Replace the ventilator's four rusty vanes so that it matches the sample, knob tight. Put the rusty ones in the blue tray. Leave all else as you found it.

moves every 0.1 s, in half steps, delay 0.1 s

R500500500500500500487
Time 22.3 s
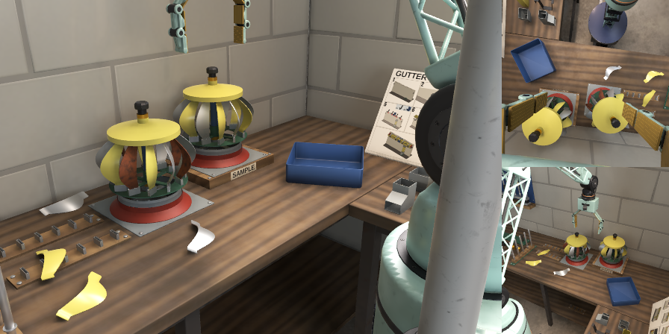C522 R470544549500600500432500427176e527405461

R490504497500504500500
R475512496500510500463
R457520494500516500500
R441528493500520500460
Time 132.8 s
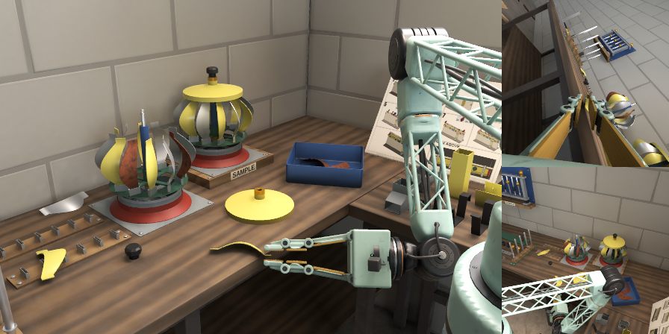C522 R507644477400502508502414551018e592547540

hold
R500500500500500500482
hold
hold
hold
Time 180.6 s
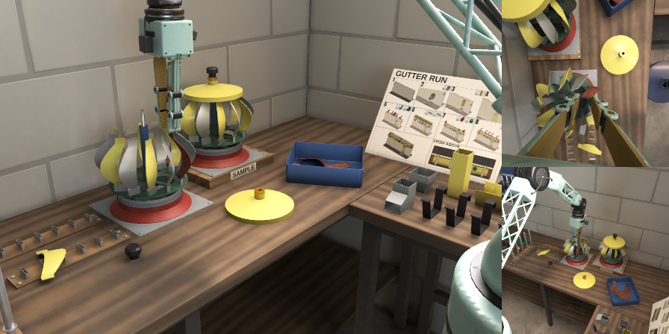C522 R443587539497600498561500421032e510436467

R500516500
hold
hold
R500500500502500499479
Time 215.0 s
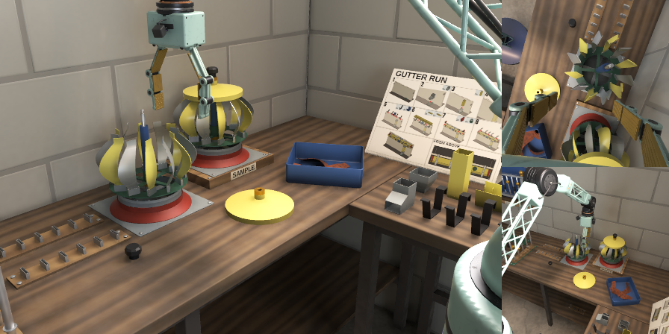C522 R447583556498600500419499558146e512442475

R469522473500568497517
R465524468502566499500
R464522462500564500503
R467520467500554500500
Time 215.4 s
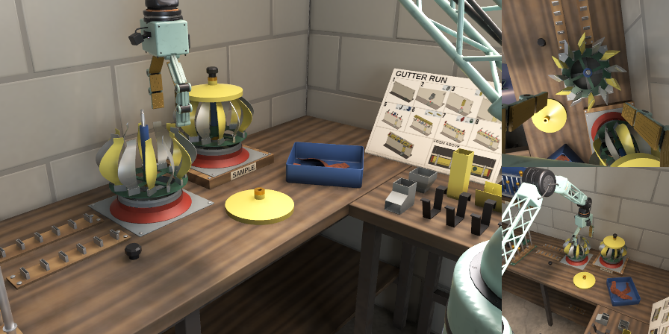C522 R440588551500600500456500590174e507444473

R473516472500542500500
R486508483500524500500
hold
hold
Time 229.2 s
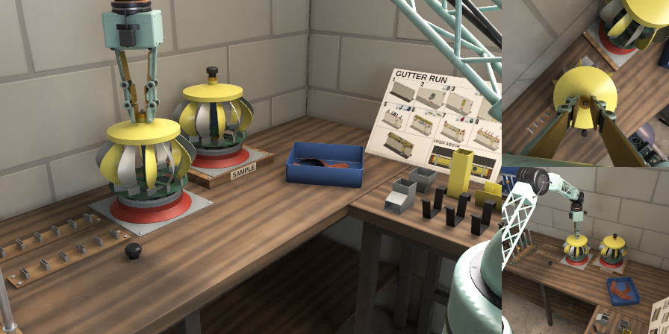C522 R426582542500600500600500493026e500445467

hold
hold
R500500500500500500516
hold
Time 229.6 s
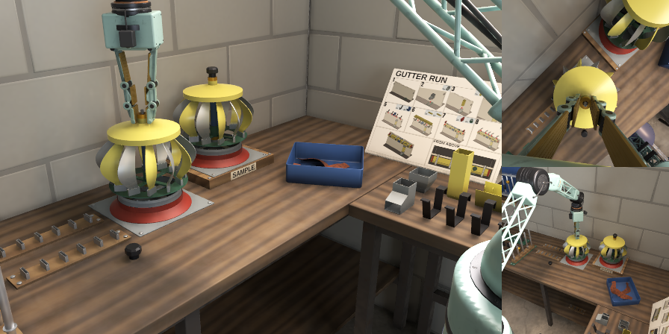C522 R426582542500600500600500493026e500445467

hold
hold
hold
hold
R500480500
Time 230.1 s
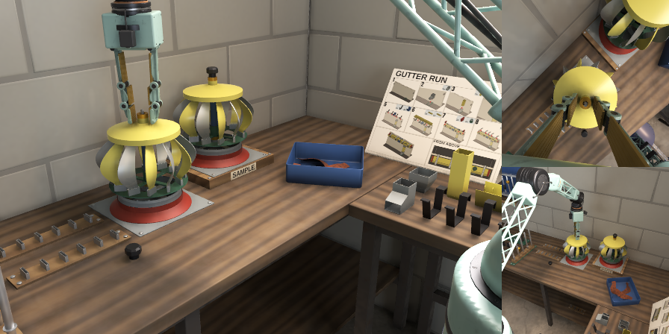C522 R426582542500600500600500493042e500445467

R500460497500498500500
R506440484500492500500
R513442466500486500500
R524470440500476500500
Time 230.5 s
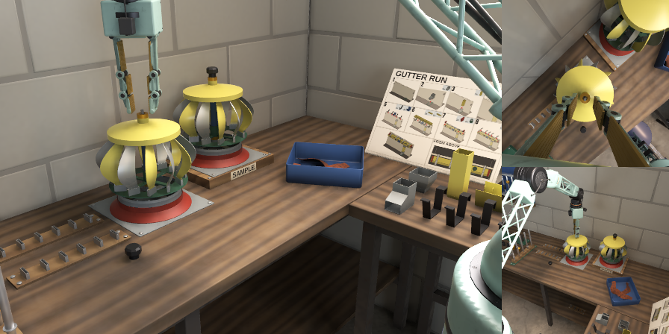C522 R427573540500600500600500496042e502441465

R529504416500466500503
R530536403499462498500
R527548403499462498504
R521560407497464500500
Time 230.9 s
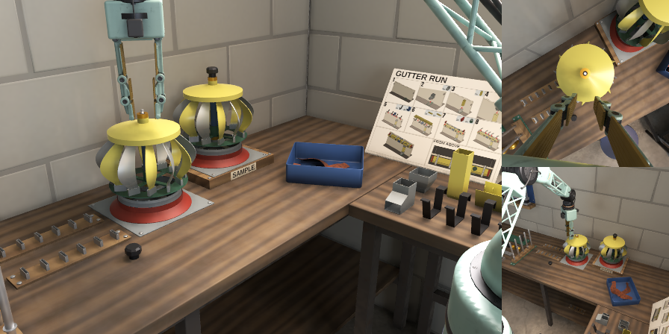C522 R432575523499600501598500520046e506430455

R511568412496464498500
R504576419496468498500
R498586423498470497500
R494590429499472498500
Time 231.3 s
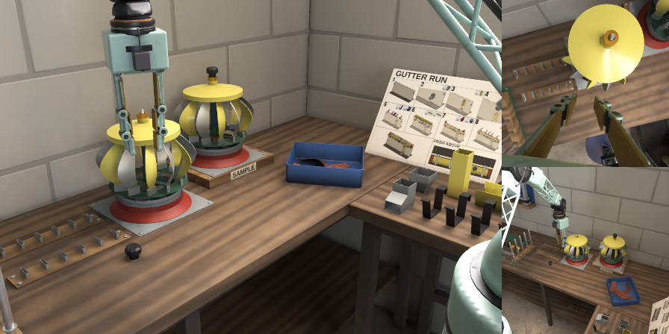C522 R434590505500600501590500544046e504428448

R489592432497474500503
R488594438498476501500
R486596439498476501500
R485596437498476501500
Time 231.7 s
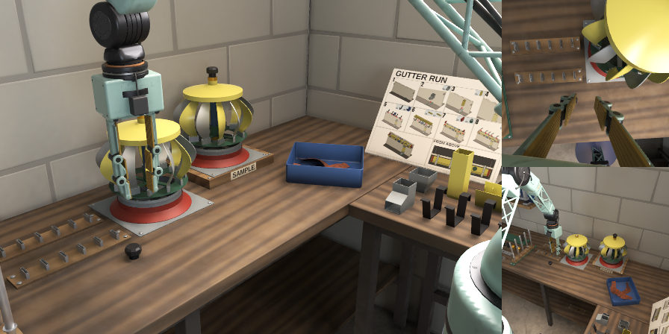C522 R432610491501600501580499560049e495434446

R486590442498478501500
R489572454498482501500
R493548469498488501500
R497522485500494503500
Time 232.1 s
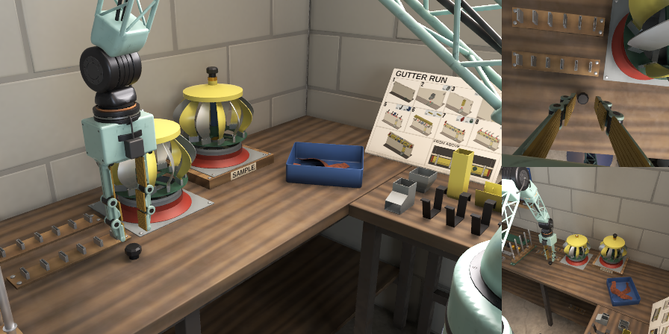C522 R429627480501600500570499571049e484443445

hold
R500498500
R500500500
hold
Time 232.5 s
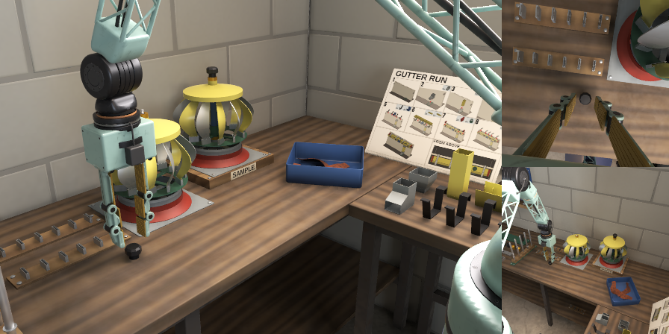C522 R429629479500600501569500573049e482445445

hold
R500510500
R502522499
R502536499
R502540499
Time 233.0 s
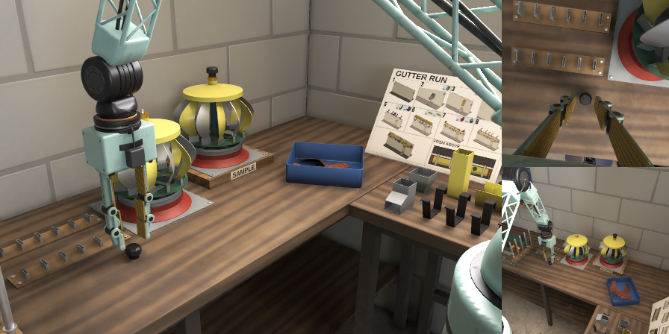C522 R429631479500600500569500573049e482446445

R500534500500500500500
R500524500
R500512500
hold
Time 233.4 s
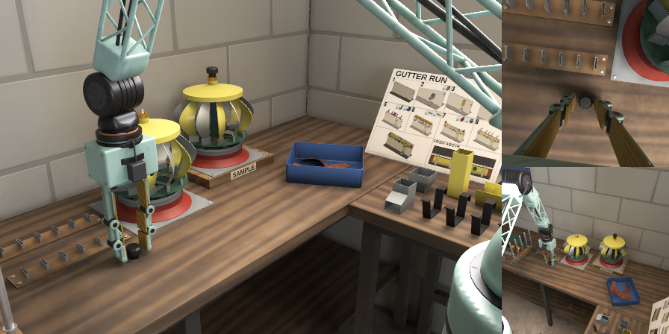C522 R429638479500600500569500573049e478451447

hold
R500498500500500500474
R500500500
hold
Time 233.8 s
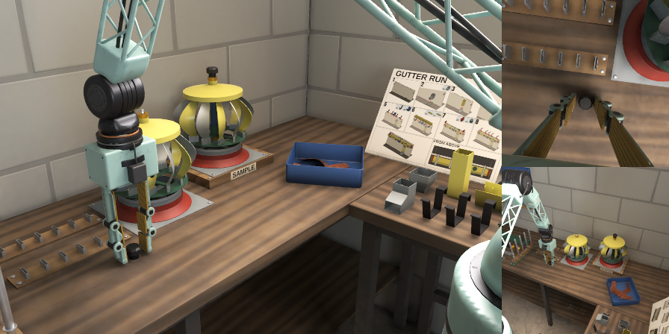C522 R429639479500600500569500573049e478451448

hold
hold
hold
hold
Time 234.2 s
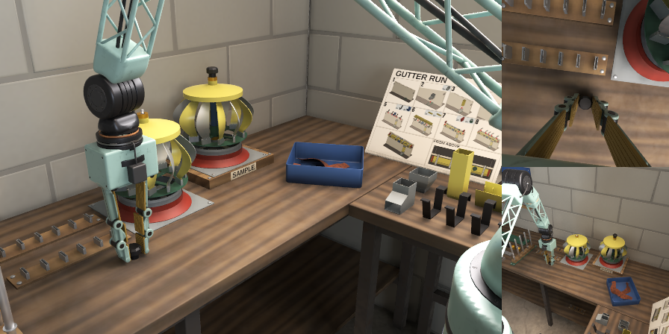C522 R429639479500600500569500573033e478451448

hold
R500476503
R499448506
R499420520500502500500
R499408537500504500500
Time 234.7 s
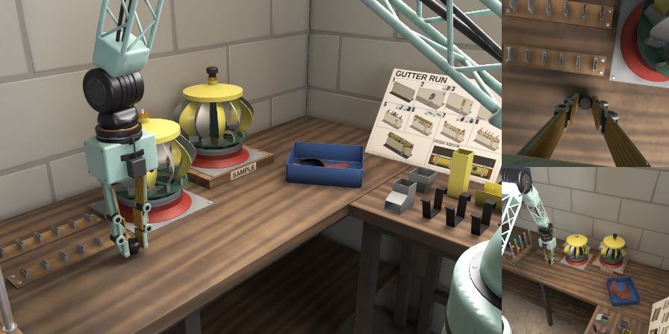C522 R429634479500600500569500573033e480448446

R498400550499504498500
R497400551499506498500
R495402552499506498500
R498402553500506497500
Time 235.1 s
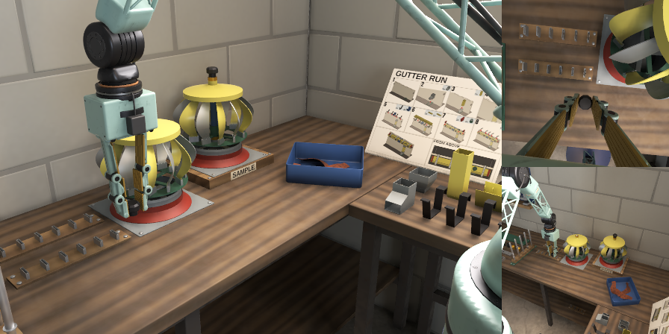C522 R428613488499600500571500570033e490437446

R497402556502506499500
R495406559500506500500
R496412567500506500500
R496418571499508498500
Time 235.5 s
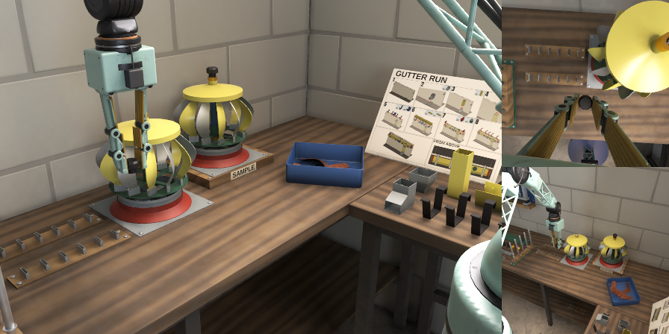C522 R428593500500600500574500567033e499430446

R495426579502508499500
R496434588502508499500
R495444594502510499500
R492454601502510499500
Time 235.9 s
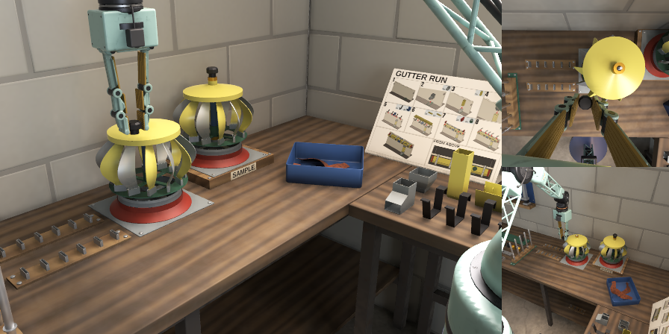C522 R427576516500600499577500563033e503430451

R492468601503510500500
R493482598503510500500
R496504574503508500500
R497518548503506500500
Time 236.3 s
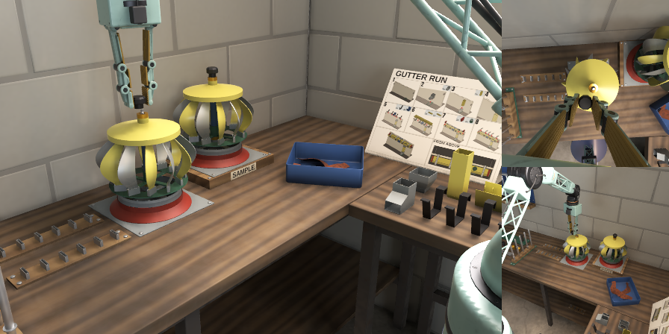C522 R426568536501600499582500557033e503437461

R499520523
hold
R500502500
hold
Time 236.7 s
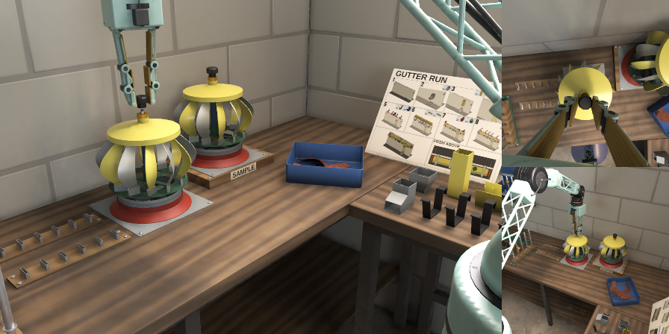C522 R426571543500600500583500555033e502441465

hold
hold
R498502501
hold
hold
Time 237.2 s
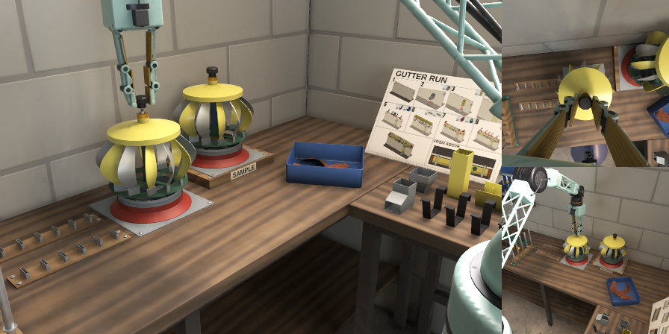C522 R426571542500600500583500555033e502441465

hold
R500504500
R500510500
R500514500
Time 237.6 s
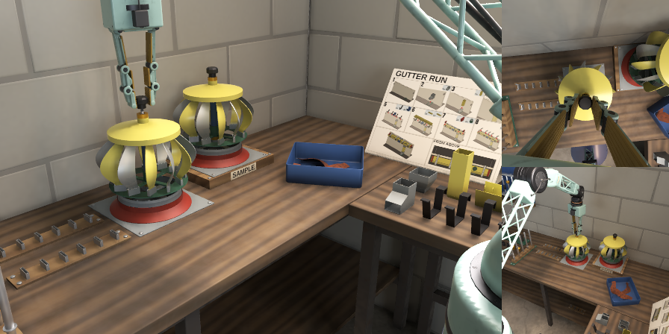C522 R426572542500600500583500555033e502441465

R500512500
hold
hold
R498502501500534500500
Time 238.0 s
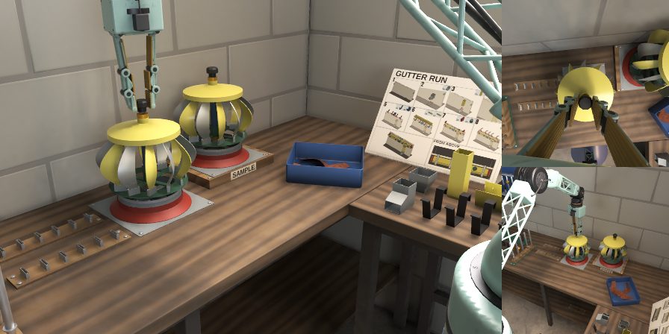C522 R426573542501600500583500555033e502442465

R498502501501566502500
R498502501501582502500
R498502501500584500500
R498502501500582500500
